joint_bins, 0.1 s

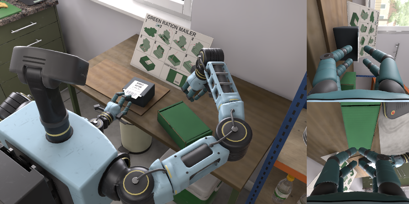R joints 101 33 -88 77 -77 83 69, 576 -113 1083, 13 28 -95, -91 42 0, 3, tips 19 -10 131, 19 9 131, -19 10 131, -19 -10 131. L joints 21 49 -66 120 -52 -70 -83, 519 185 944, 99 9 -3, 3 0 100, 25, tips 19 21 131, 19 -21 131, -19 -21 131, -19 21 131. Torso joints 705. Base. Camera -207 -466 1815, 61 42 -68, 57 -82 1

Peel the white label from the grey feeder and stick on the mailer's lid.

128 128 128 128 128 128 128 7 128 128 128 128 128 128 128 128 128 128 128 128 129 127 129 125 129 130 128 39 128 127 128 128 129 128 128 129 128 128 127 128 128 128 128 128
